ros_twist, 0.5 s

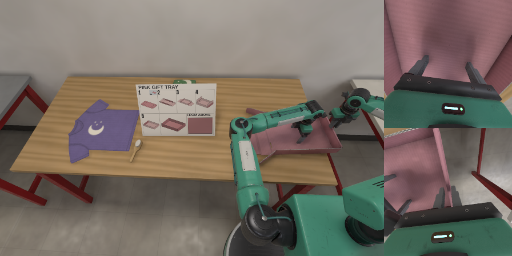R 606 -252 882, 0 0 -100, 4 -100 0, 17. L 593 -79 815, 0 0 -100, -100 -6 0, 95. Base. Camera -63 437 1777, 58 6 -81, 5 -100 -4

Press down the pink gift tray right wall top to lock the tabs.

right_twist: {linear: {x: -0.001, y: 0.000, z: 0.000}, angular: {x: 0.00, y: 0.00, z: 0.00}}
right_gripper: {position: 0.014}
left_twist: {linear: {x: 0.000, y: 0.000, z: 0.000}, angular: {x: 0.00, y: 0.00, z: 0.00}}
left_gripper: {position: 0.096}
cmd_vel: {linear: {x: 0.000, y: 0.000}, angular: {z: 0.000}}
